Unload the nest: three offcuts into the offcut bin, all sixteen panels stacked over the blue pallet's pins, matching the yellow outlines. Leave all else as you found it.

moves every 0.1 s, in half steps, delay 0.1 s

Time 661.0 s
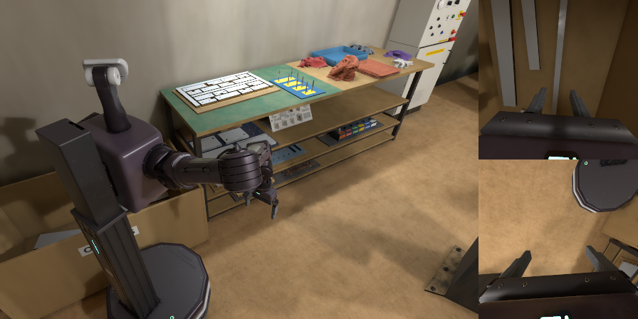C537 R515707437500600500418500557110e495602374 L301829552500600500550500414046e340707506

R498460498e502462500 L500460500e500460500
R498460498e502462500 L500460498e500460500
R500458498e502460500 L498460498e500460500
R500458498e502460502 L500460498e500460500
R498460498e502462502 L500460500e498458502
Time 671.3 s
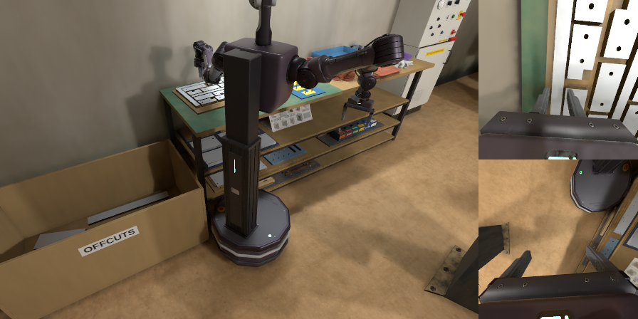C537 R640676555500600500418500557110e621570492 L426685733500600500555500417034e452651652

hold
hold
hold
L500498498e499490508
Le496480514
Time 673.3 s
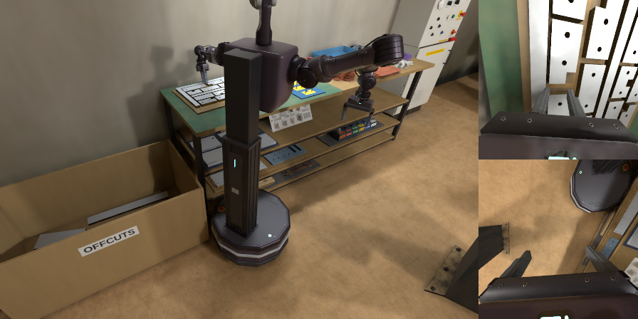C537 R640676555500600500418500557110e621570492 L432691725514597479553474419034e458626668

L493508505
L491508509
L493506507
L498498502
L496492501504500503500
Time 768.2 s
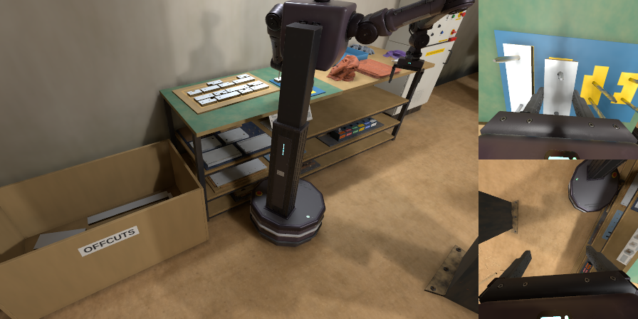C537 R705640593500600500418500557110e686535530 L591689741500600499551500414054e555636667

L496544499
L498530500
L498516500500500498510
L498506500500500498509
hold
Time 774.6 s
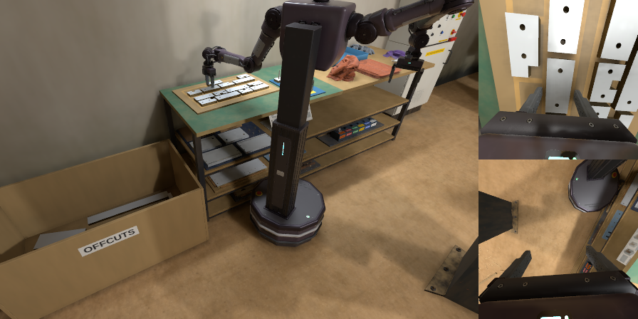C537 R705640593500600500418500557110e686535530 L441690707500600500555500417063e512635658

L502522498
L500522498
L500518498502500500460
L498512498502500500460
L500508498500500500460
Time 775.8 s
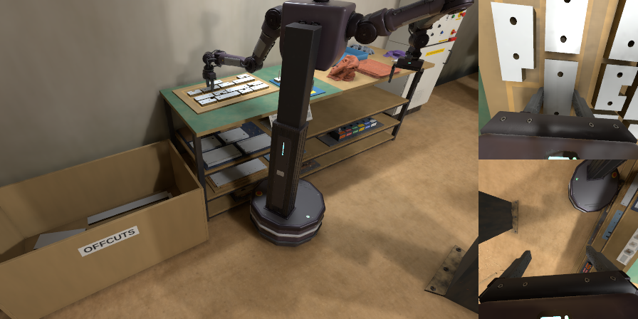C537 R705640593500600500418500557110e686535530 L442696707500600500555500417054e514635659

hold
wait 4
L500484498
L502466500
L515454508
L534452519
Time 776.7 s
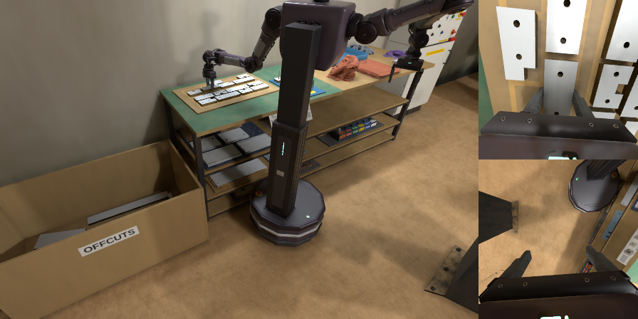C537 R705640593500600500418500557110e686535530 L442691708500600500555500417054e513635657

L560468534
L580488547
L590498552
L592500553
L592500551
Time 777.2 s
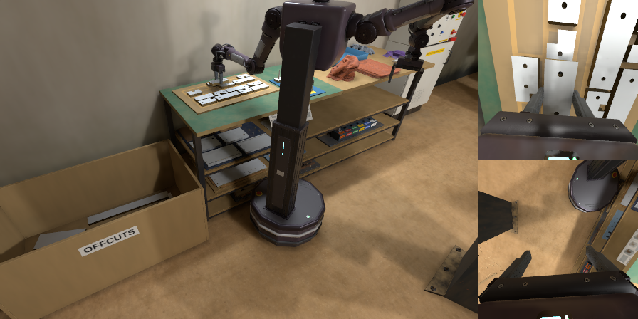C537 R705640593500600500418500557110e686535530 L462686719500600499555500417054e518638655

L590498550
L590498548502502500500
L593498547
L595498543
L595494543500502498500
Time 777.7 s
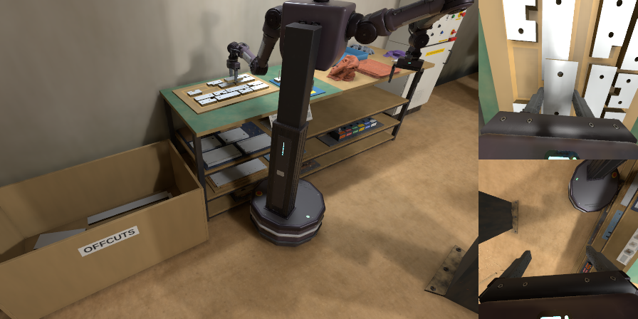C537 R705640593500600500418500557110e686535530 L487686733499600500555500416054e523639657

L595490541
L594484539
L594478535
L595472531
L593466529
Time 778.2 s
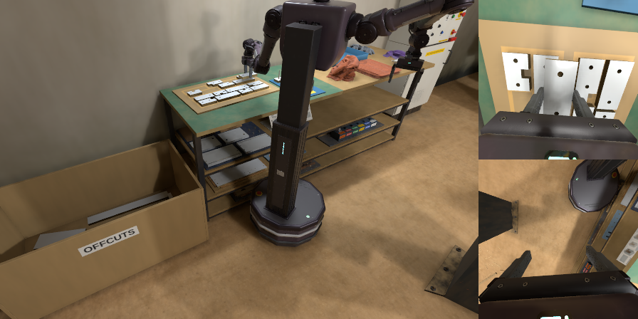C537 R705640593500600500418500557110e686535530 L514683744500600500554500416054e526638662

L593462527500502498500
L596464523
L596468519
L599476513
L602482508500502500500
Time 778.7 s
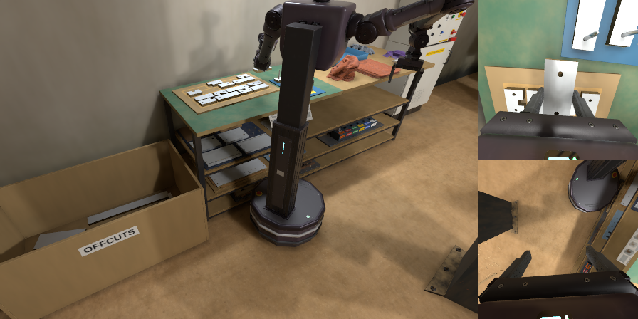C537 R705640593500600500418500557110e686535530 L541674751500600500553500415054e529635670

L605490502
L603496496
L603498488500502498500
L601498481
L599498471
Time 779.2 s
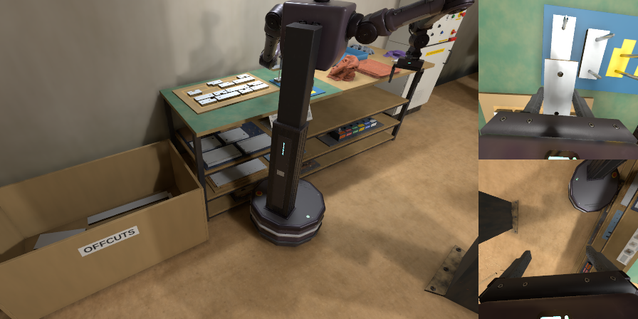C537 R705640593500600500418500557110e686535530 L570672750500600500552500414054e539634674

L592496464
L575496464500502500500
L557498469
L531504480
L511510491500500498500
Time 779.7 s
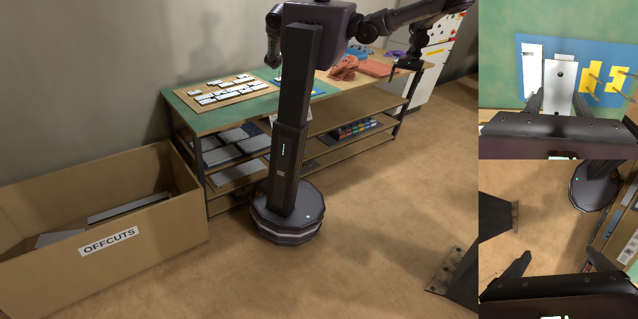C537 R705641592500600500418500557110e686534530 L591672741499600500551500414054e545634674

L501510496
L498506498
L496502499
hold
hold
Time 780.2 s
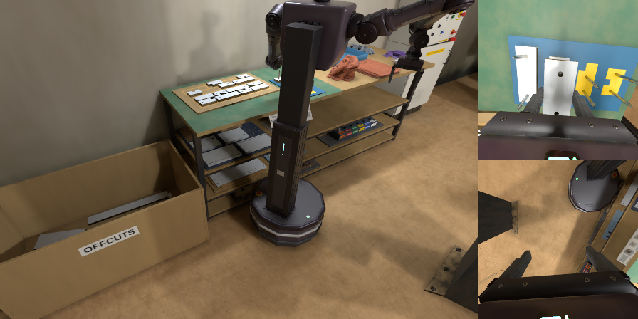C537 R705640593500600500418500557110e686535530 L592674741500600500551500414054e546634672

hold
hold
L496498501
L494498501
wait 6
L498500500
L500504500
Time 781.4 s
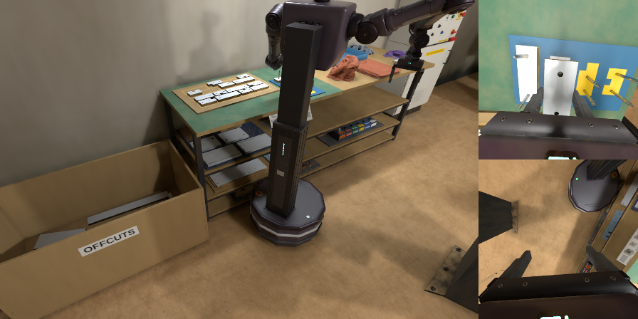C537 R705640593500600500418500557110e686535530 L591674741500600500551500414054e546634672

L500512500
L498518498
L496520497
L496524499
L496534499
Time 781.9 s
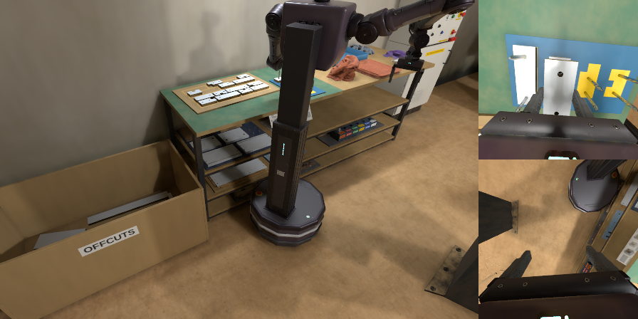C537 R705640593500600500418500557110e686535530 L591679741500600500551500414054e549635670

L498544500
L498548500
L498546500
L496532497
L496516497500500500510
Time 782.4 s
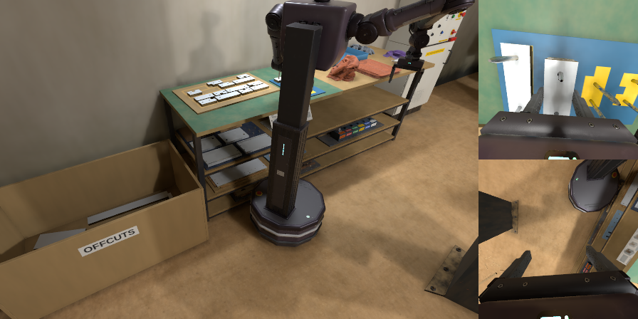C537 R705641593500600500418500557110e686535530 L591691741500600500551500414054e556636665

L496506499500500500509
L498502500
hold
hold
hold
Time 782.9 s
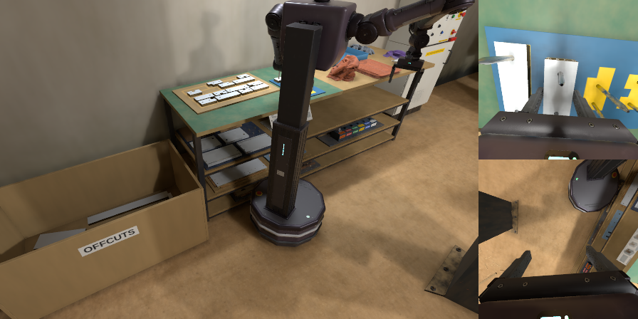C537 R705640592500600500418500557110e686535530 L591692741500600500551500414063e557636665

hold
hold
L496480499
L496460499
L496434501
L490418503
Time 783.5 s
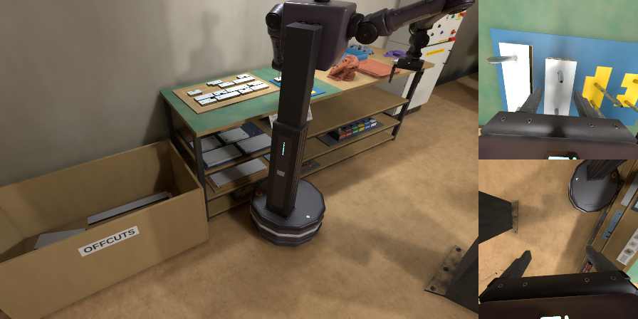C537 R705641592500600500418500557110e686535530 L591687741500600500551500414063e552636668

L464432509
L437462518
L411484518500498500500
L395496516
L388500511500498500500
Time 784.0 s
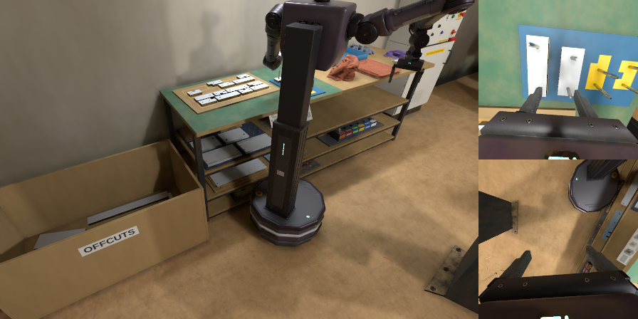C537 R705641593500600500418500557110e686535530 L576674745500600500551500414063e538635671

L387504503
L389516497500498500500
L392526492
L395534488
L395538484500498500500
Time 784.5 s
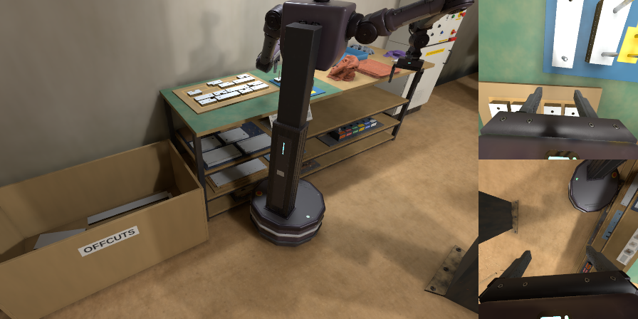C537 R705640593500600500418500557110e686535530 L546679745500600500553500415063e530638663

L395536482
L396530478
L394518476500498502500
L393510473
L391504471
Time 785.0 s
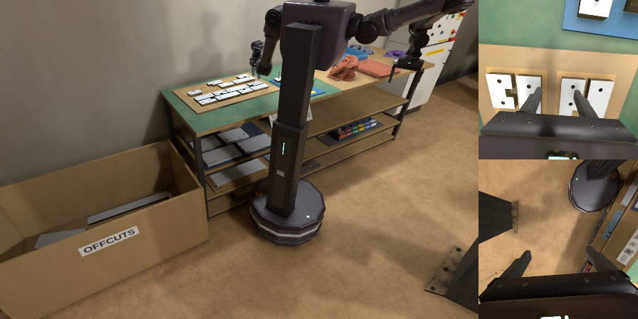C537 R705640593500600500418500557110e686535530 L517687740500600500554500416063e528640657

L391502469
L393500470
L393498468500498500500
L394498466
L398496466
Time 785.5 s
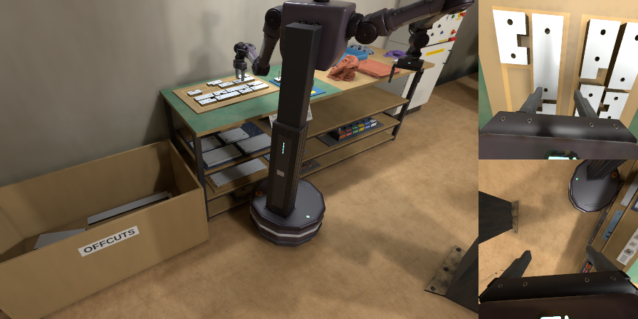C537 R705640593500600500418500557110e686535530 L488687731501600500555500416063e523639656

L411496470
L429498474
L454502484
L477506491
L493506495
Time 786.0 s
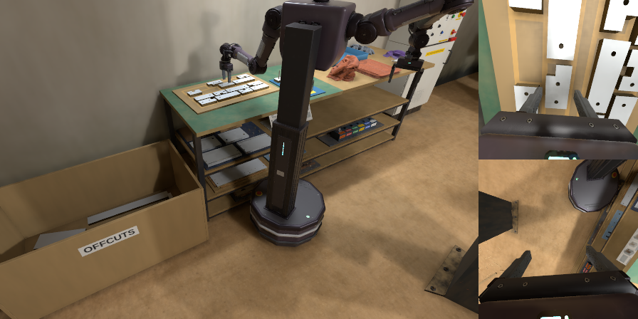C537 R705640593500600500418500557110e686535530 L469687725501600500555500416063e520638658

L498504498
hold
hold
hold
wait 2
L503500496
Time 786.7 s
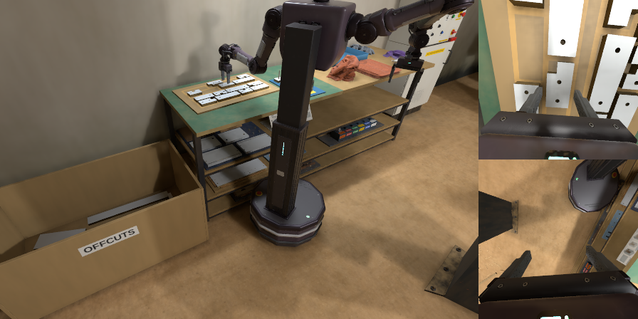C537 R705640593500600500418500557110e686535530 L468688725500600500555500416063e520638658

hold
hold
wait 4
L498506498500498500500
L498514500
L500520500
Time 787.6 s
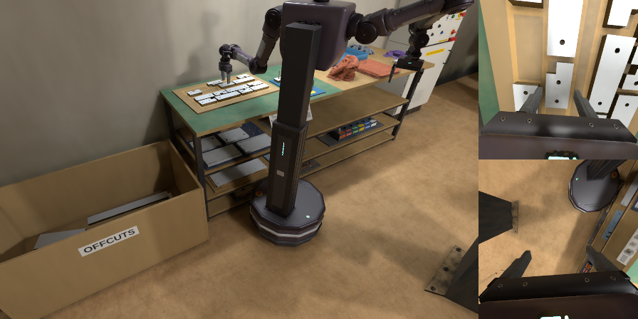C537 R705640593500600500418500557110e686535530 L468689725500600500556500417063e521638658

L498522498
L500522498
L500520498500500500460
L500514498500500500460
L498506498502500502460
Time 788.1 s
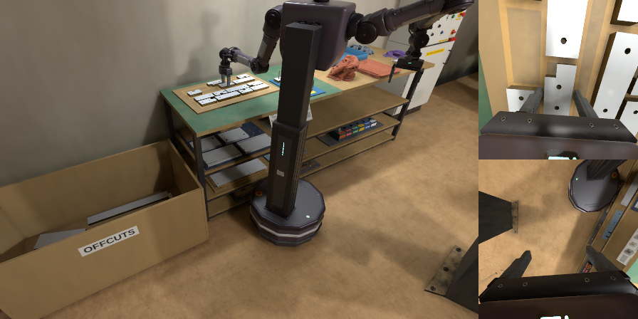C537 R705640593500600500418500557110e686535530 L468695725501600500556499417063e524638660

L498502498
L500500498500500500460
L500502498500500500490
L498500498500500500490
L498500498500500500490
hold
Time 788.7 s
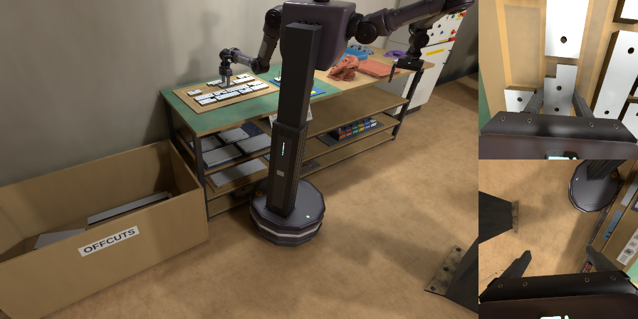C537 R705640593500600500418500557110e686535530 L468696725500600500556500417054e524638660

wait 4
L500486500
L502468500
L518454504
L537452507
L569468515
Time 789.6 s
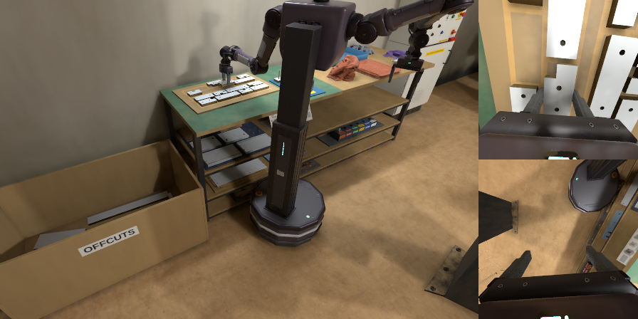C537 R705640593500600500418500557110e686535530 L471689726500600500556500417054e521638656

L592488520
L602498522
L604498522500502498500
L602498520
L601494518
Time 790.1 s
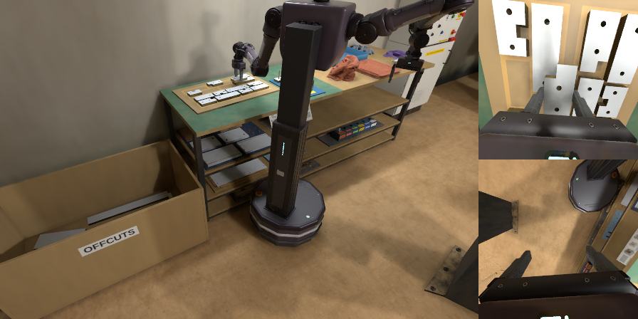C537 R705640593500600500418500557110e686535530 L497686732500600500555500416054e524640652

L601484516
L599476515500502500500
L597468513
L597462511
L596458509
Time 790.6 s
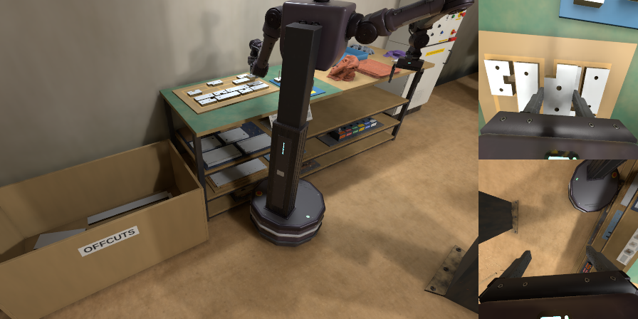C537 R705640593500600500418500557110e686535530 L525680736499600500554500416054e522639655

L596460507500502498500
L598468505e517496524
L600478503e534502519
L603488498e538504517
L604494492
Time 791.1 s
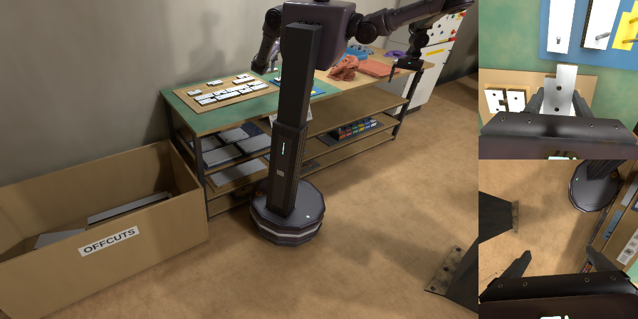C537 R705640593500600500418500557110e686535530 L552673737500600500554500416054e526638660

L605498488500502498500
L601498483
L600498475500502500500
L599498469
L594498460500502498500
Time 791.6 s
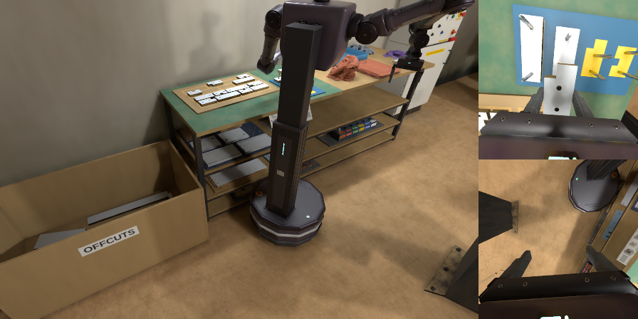C537 R705640593500600500418500557110e686535530 L581672733499600500552500415054e536638665

L587498453500502498500
L571496455
L551498463
L529504478500502498500
L510512489
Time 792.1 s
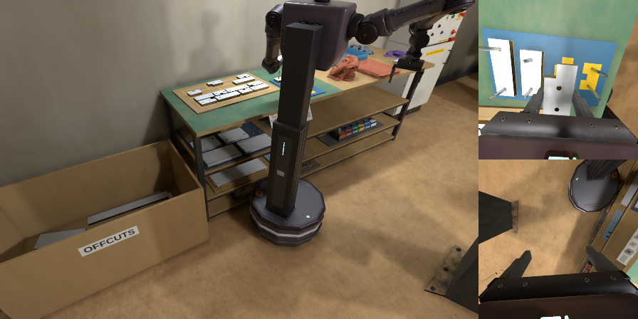C537 R705641592500600500418500557110e686535530 L601672722500600500551500414054e541638665

L501512496
L498506500
hold
hold
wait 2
L494498499
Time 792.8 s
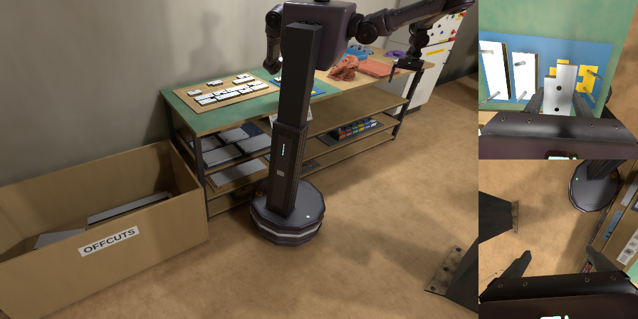C537 R705641592500600500418500557110e686535530 L602674721500600500551500414054e542639664

L494498501
hold
hold
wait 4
L498500500
L498504498500498500500
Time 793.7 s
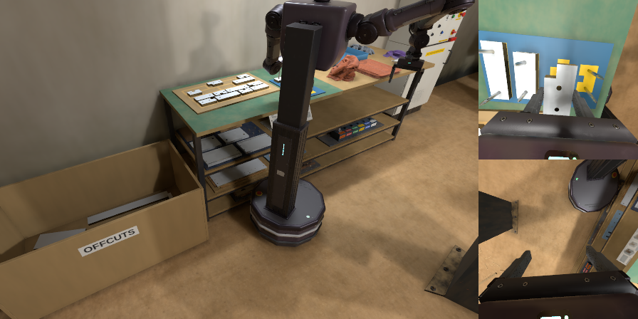C537 R705640593500600500418500557110e686535530 L602674721500600500551500414054e542639664

L498510498
L498516498
L496520499
L496526499
L496534499
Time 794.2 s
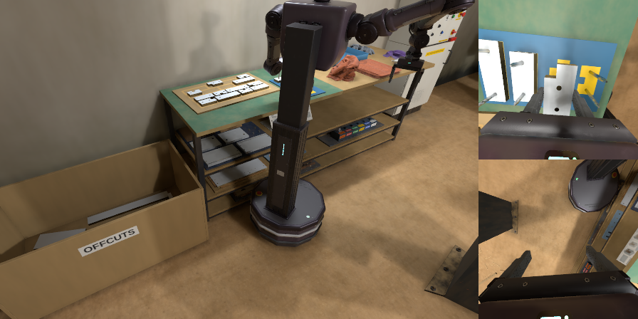C537 R705640592500600500418500557110e686535530 L602679721500600500552500414054e544640662

L498542500
L498544500
L498544500
L496546499
L496544499
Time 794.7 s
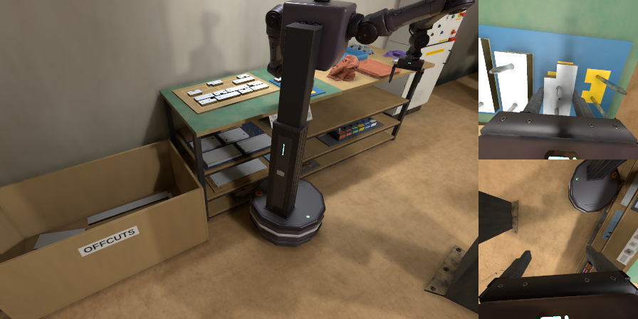C537 R705640592500600500418500557110e686535530 L602692721500600500552500414054e549641655

L498530500
L498516500500500500510
L498506500500500500509
hold
L496500499
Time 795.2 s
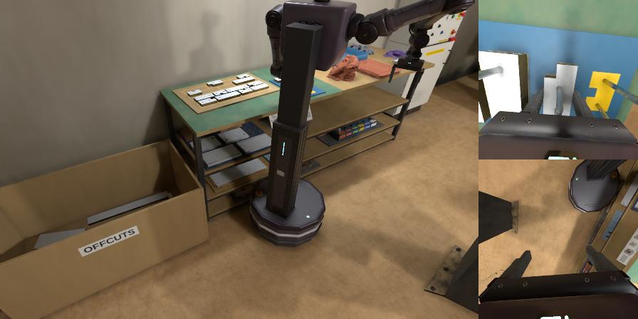C537 R705640592500600500418500557110e686535530 L602697721500600500552500414054e552641653

hold
hold
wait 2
R496494497 L498494500
R496480497e504484503 L498480500e504480503
R496464499e506468503 L498464500e506462501
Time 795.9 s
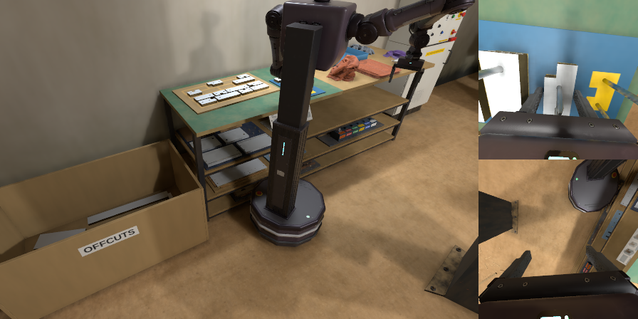C537 R705639592500600500418500557110e686533530 L602695721500600500552500414063e552640653

R498454500e506460503 L498454500e504454501
R496456497e504460503 L496458497e504456501
R496464497e506466503 L496466497e506462501
R496480499e506482503 L498480500e506478501
hold
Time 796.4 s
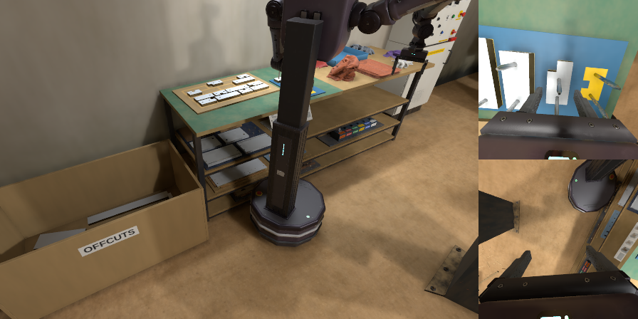C537 R705629592500600500418500557110e686523530 L602685721500600500552500414063e552630652

R498498500 L498500500
hold
hold
L496482499
L492464503500502500500
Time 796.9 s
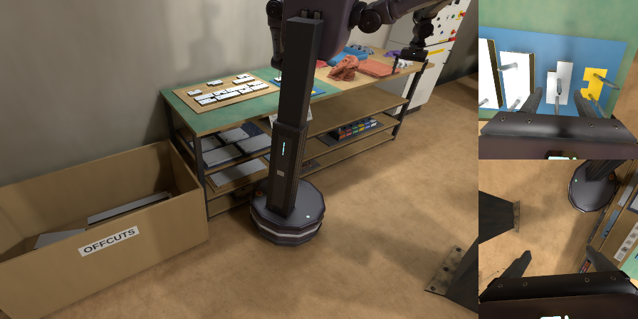C537 R705629592500600500418500557110e686523530 L602684721500600500552500414063e551630653

L476448517500512500500
L455446532500522500500
L433464548500532500500
L416486557498540500500
L407498558498546500500
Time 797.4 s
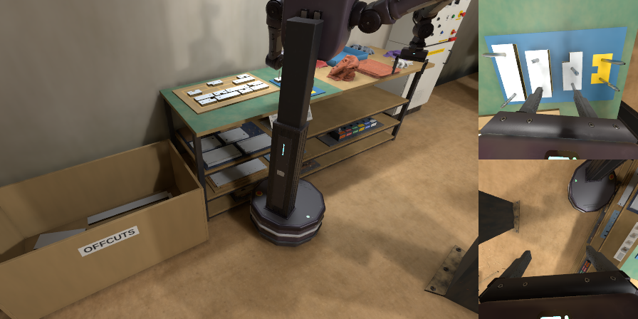C537 R705629592500600500418500557110e686523530 L588674731500600500530500405063e544629658

L406500556500548498500
L404500552502548500500
L403500548500548500500
L399502545500548500500
L398506541502548500500
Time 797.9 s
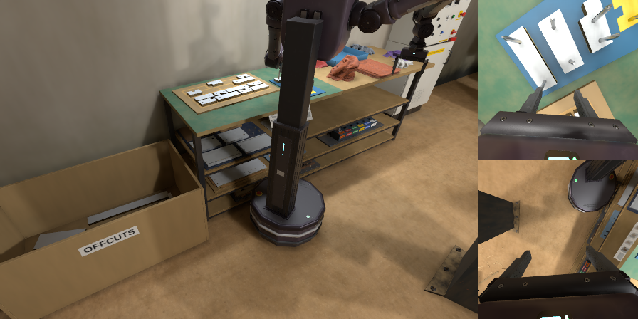C537 R705629592500600500418500557110e686523530 L562675746500600499485499401063e543629660

L396512535502550500500
L397520529500550500500
L398528523500550500500
L399532519500550500500
L397532512500548500500
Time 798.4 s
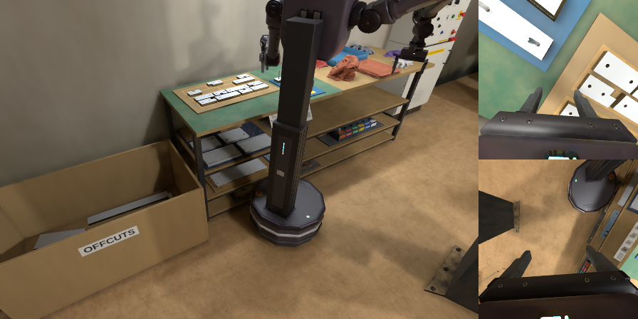C537 R705629593500600500418500557110e686523530 L535681754500600499441500419063e540627664

L394530508502550500500
L393522502502554500500
L394516496500558502500
L392508490500564502500
L391502485502570500500
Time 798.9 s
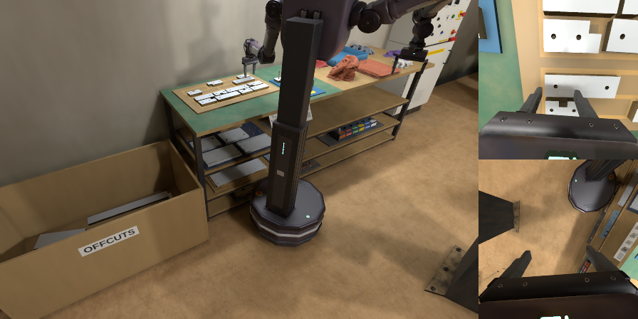C537 R705629593500600500418500557110e686523530 L506687754500600499408499461063e530625668

L392500479500574500500
L395498474500574500500
L395498468500572500500
L398498464500572500500
L398496460500572500500
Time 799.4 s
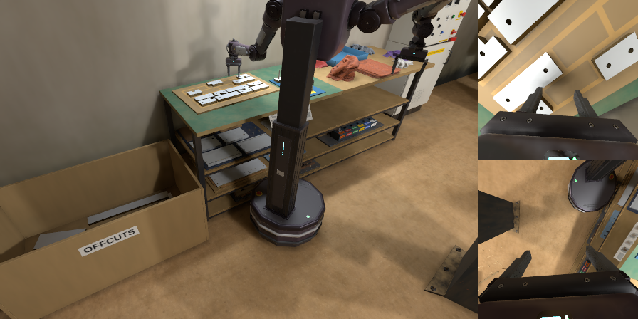C537 R705629593500600500418500557110e686523530 L477687747500600500404500529063e516620669

L401496456500570500500
L405496455502564500500
L415496456502558500500
L432494463500548500500
L449496471500536502500
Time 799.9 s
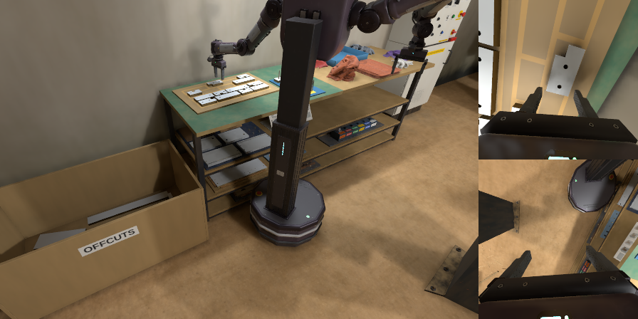C537 R705629593500600500418500557110e686523530 L453687736500600500436500577063e500612668

L470502480500522502500
L485506488500510500500
L495506495
L498502498
hold
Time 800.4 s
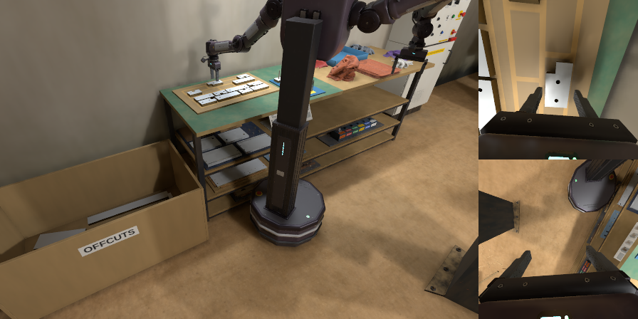C537 R705629593500600500418500557110e686523530 L448688734500600500445500584063e496609667

L500500498
hold
L500498498
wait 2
L503498496
L505496495
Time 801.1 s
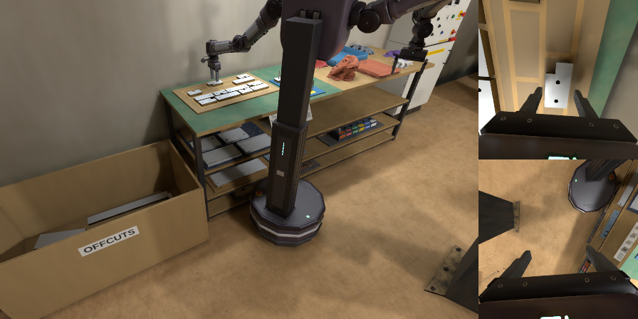C537 R705629593500600500418500557110e686523530 L448688734500600500445500583063e496609667

hold
L500498498
hold
hold
hold
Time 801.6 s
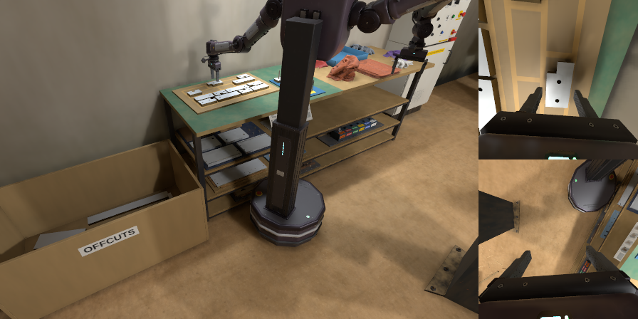C537 R705629593500600500418500557110e686523530 L448688734500600500445500583063e497610667

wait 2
L500504498
L498512498
L498520498
L500524498
L503524496
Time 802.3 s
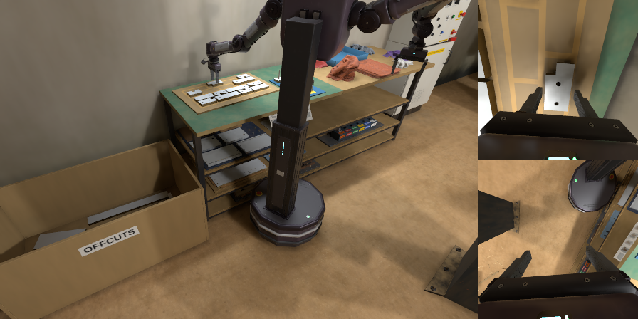C537 R705629593500600500418500557110e686523530 L448692734500600500445500583063e496608668

L500518498500500502460
L500512498500502502460
L500506498500500500460
hold
L500500498502500500490
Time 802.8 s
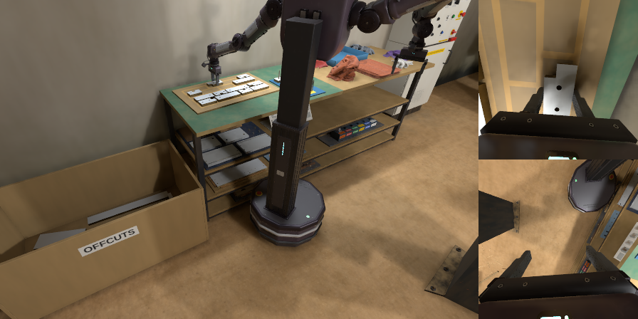C537 R705629593500600500418500557110e686523530 L448696734500600500445500583054e496607669

L501500496502500500490
L501500496500500500490
hold
L500500498
hold
